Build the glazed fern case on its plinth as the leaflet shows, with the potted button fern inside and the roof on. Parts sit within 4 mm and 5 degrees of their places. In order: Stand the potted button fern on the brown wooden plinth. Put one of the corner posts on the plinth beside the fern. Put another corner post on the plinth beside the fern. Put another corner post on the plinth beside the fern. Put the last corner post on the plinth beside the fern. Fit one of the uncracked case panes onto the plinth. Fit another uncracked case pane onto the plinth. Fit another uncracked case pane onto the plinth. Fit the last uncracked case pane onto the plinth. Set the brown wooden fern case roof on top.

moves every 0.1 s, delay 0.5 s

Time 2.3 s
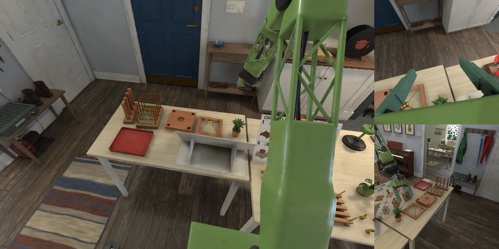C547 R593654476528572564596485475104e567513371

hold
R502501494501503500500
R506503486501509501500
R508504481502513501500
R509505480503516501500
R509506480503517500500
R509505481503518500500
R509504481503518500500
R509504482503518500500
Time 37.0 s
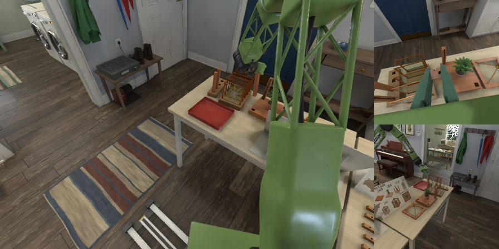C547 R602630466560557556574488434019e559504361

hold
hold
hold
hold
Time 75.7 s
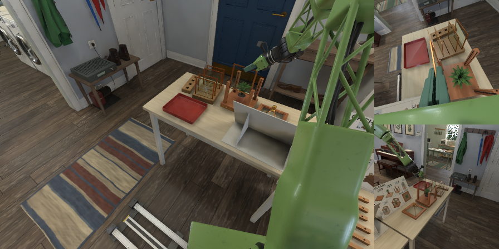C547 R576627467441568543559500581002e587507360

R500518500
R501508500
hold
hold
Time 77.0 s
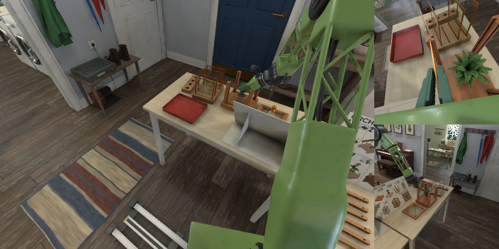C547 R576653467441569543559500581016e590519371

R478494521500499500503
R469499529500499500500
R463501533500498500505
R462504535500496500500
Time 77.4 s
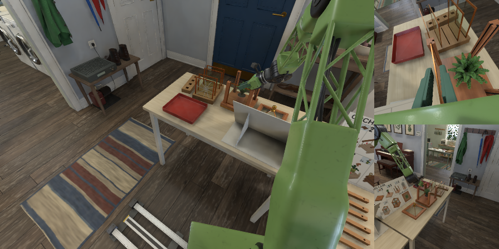C547 R576645467441568543559500580016e589514367

R463504534500495500500
R461503534500495500500
R462502534500496500504
R464503533501496500500
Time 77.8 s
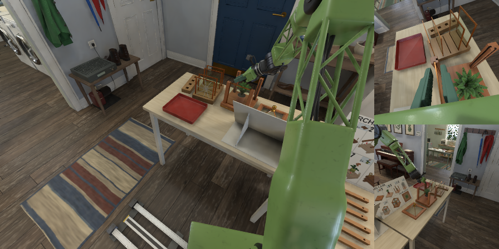C547 R565642477441569542558500581021e581518373

R469502528501497500500
R476502521
R485500513500499501500
R494500505
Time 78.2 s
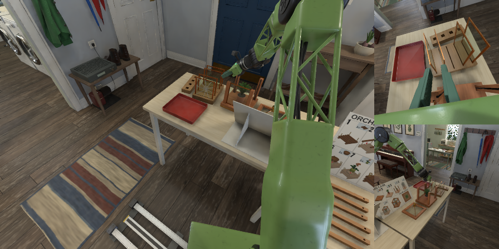C547 R548644492438569537552500585024e572527382

hold
R500499500501500500500
R500500500
hold
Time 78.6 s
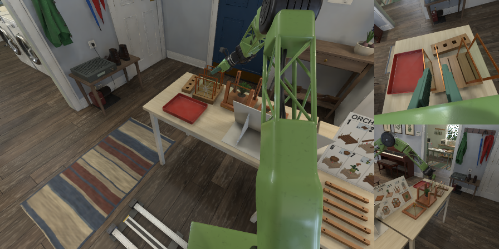C547 R536644503437569535549500587025e566533388

R498505501
R495516503
R493525503
R492526503
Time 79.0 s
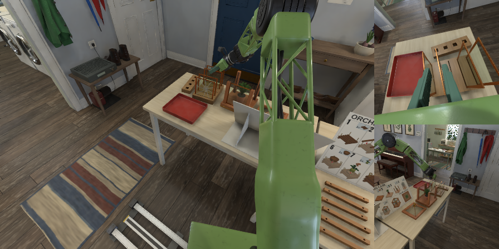C547 R535644504436569535548500588025e566533388

R493524503
R495522503
R497514502
hold
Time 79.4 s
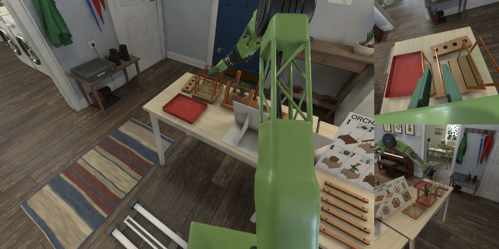C547 R534649504436569535548500588025e565537391

R500501500
R501500499500500500475
hold
hold
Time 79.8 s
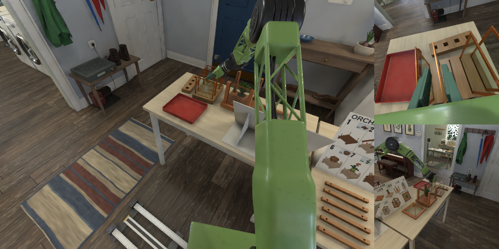C547 R531659506436569535548500588025e564542395

hold
hold
hold
hold
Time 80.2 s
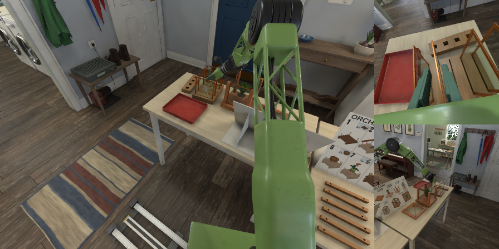C547 R531660506436569535548500588019e564543395

hold
hold
hold
R500499501
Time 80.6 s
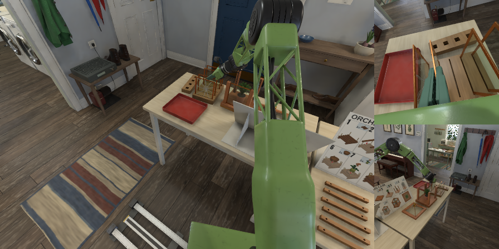C547 R531660506436569535548500588002e564543395

hold
R500499500
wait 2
R500484500
R500467500
R503454499500502499500
R506452499501505500500
R509456500502510500500
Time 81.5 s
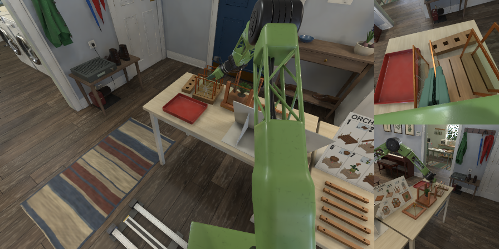C547 R531660506436569535548500588002e564542395

R510464501502516500500
R509473502502519500500
R509478501502519500500
R511481501501519500500
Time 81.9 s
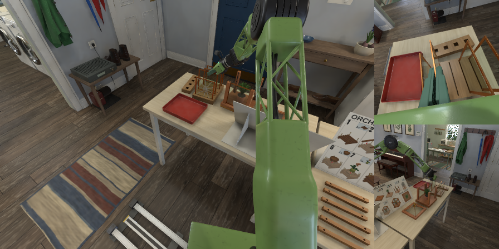C547 R532645506438569536550500587002e563532388

R511482501501519500500
R511482500501519500500
R511483500501520500500
R512485500501520500500
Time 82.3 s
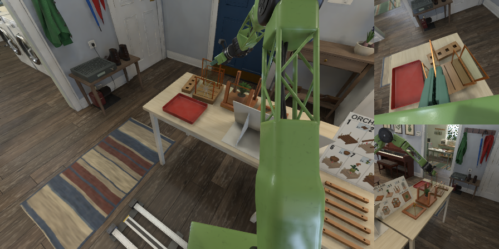C547 R536631506448568552569497573002e561520378

R512486499501519500500
R513488498500519500500
R513488498500519500500
R513489498500520500500
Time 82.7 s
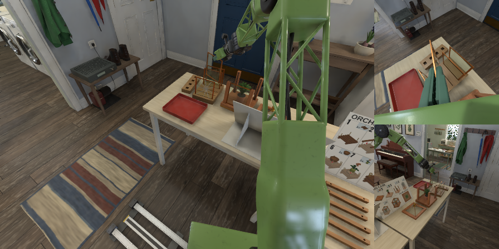C547 R541623506464567566586497550002e558512371

R514490498500520500500
R515489497500519500500
R515490497500519500500
R515492496500520501500
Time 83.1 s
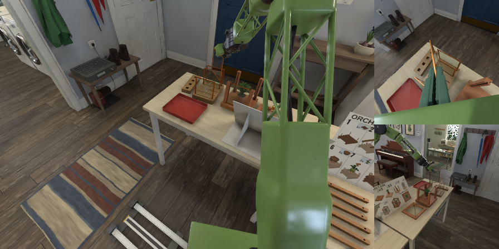C547 R547617506484566574597497523002e554507365

R516493496499520501500
R518493495499519501500
R518494494499519501500
R519495494499519501500
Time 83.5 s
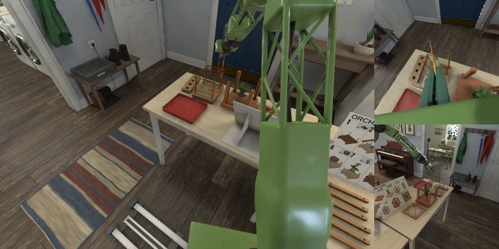C547 R553613505506566575600497495002e550504362

R520496493499519501500
R518497494499516501500
R514498496500512501500
R508500498
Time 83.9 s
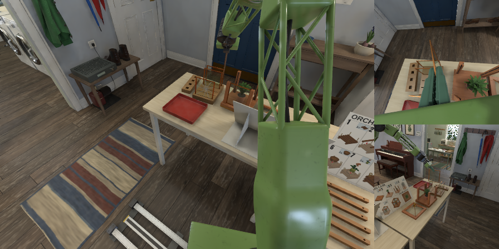C547 R561610502525567570594499466002e547504361

R503500499500502500500
hold
hold
hold
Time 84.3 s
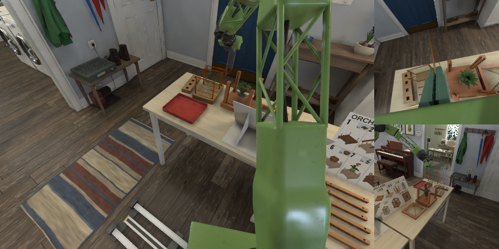C547 R568608499541569560583500444002e547505362

hold
R507502494
R513504489
R514504489
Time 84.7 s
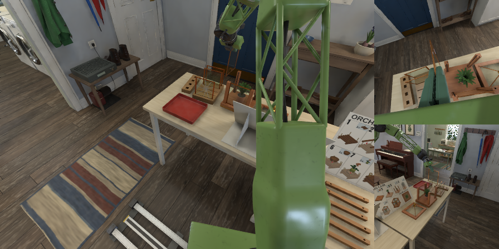C547 R570608499543569559581500441002e547505363

R510504491
R506505494
R504505497
R502508499
R501509500
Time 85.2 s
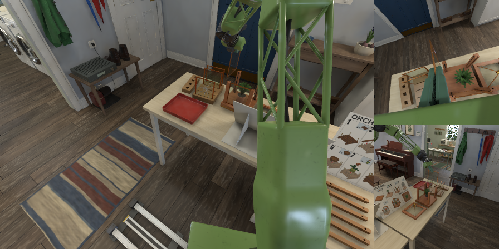C547 R573609496542569559581501441002e549503361

R500505500
hold
hold
hold
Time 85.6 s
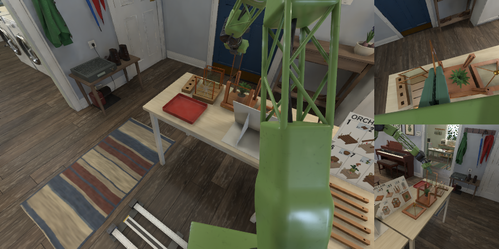C547 R576612494543569559581500441002e550503361

R500515500
R500530500
R500542501
R500544499
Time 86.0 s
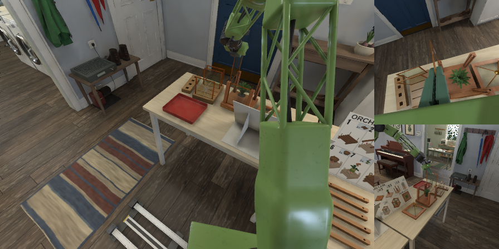C547 R576614494543569559581500441002e550504362

R499547499
R500547500
R500542499
R500534499
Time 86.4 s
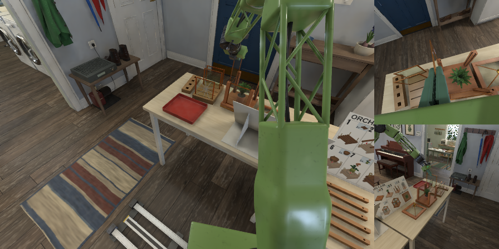C547 R576623494543569559581500441002e550508367

R499525500
R500517500
R500509499
hold
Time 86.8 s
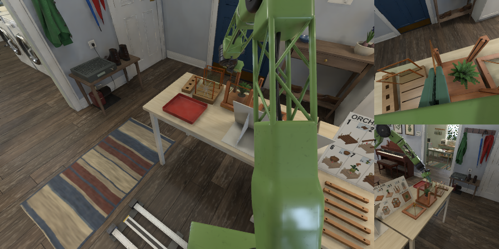C547 R576643494543569559581500441002e550518376

hold
hold
R500501501500500500510
hold
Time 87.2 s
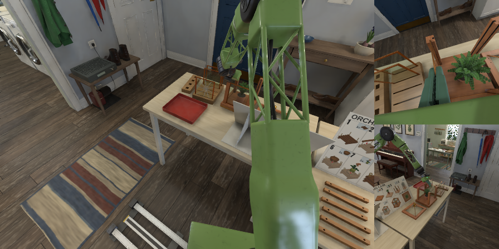C547 R576653494543569559581500441002e550522380

hold
hold
R500490499
R500473500
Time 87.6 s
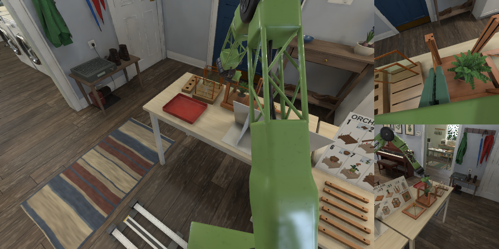C547 R576653494543569559581500441003e550522380

R498467505
R495479514499499500500
R491494524499494501503
R489499526500487502500
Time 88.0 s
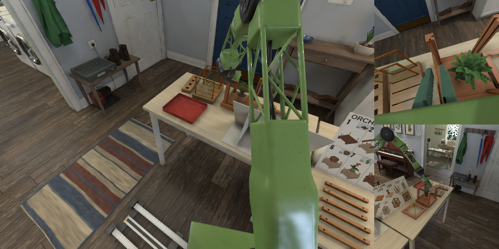C547 R576652493543569559581500441016e550522379

R489500526501483503500
R488502525500482503500
R488502521500482503500
R489500517500482503500
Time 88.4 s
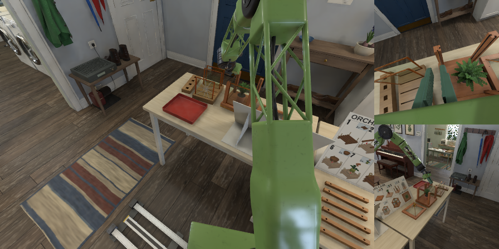C547 R574643499540569560583500444019e549519377

R491501514499481503503
R491501513499481503500
R491500512499481502500
R492500511500481502500
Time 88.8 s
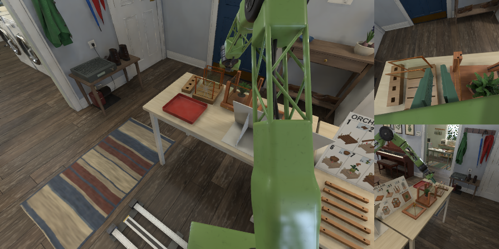C547 R569643510521571568594504466019e554522380

R492501511500481502500
R492501510500481502500
R492500509500482502500
R492501509500482501500
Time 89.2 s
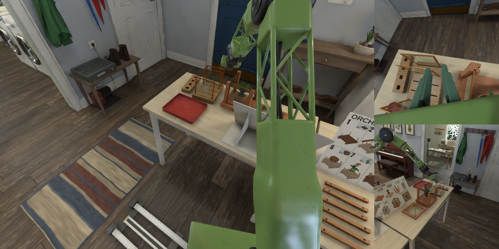C547 R565643515500572570600507493022e559524382

R492502509501481501500
R493500509501481501500
R494500509501482501500
R492501509501482501500
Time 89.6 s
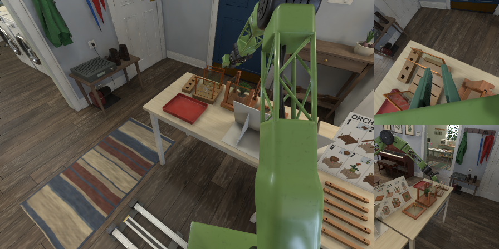C547 R562643519480571567598509520022e565529385

R492501509502482500503
R494501509502481500500
R494500509503482500500
R494501509503482499500
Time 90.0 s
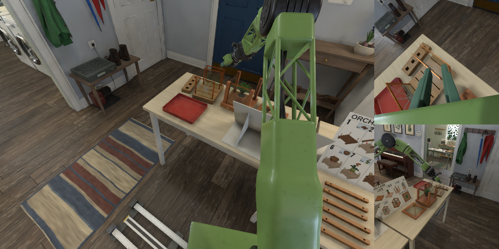C547 R558644523462571560589509546022e570536390

R493500510503482499500
R493501512503483499500
R494502511503485499500
R495500509503489499500
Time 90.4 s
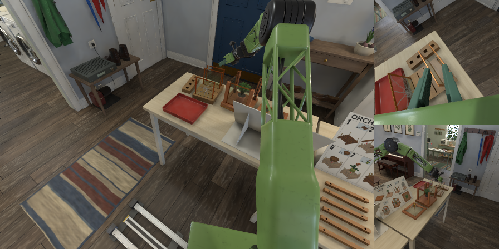C547 R555644527447569549573507568025e573545395

R497501506502493499500
R498500503
hold
hold
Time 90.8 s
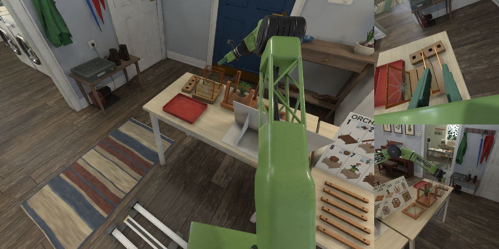C547 R553644532438569538554502584025e575557402

hold
R497510501
R494521503501500501500
R492528504
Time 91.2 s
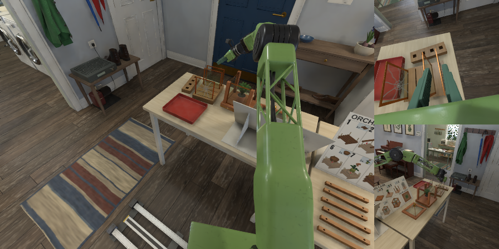C547 R552644533436569535548500588025e575561404

R493526503
R494522502
R497519502
R499509501
R499503500
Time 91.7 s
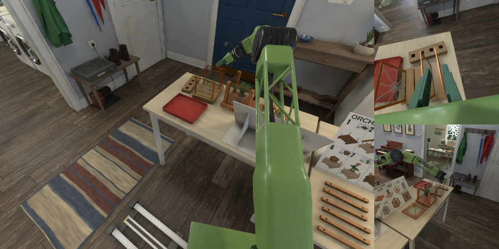C547 R549652534436568535548500588025e574565406

hold
R500500500500500500475
hold
hold
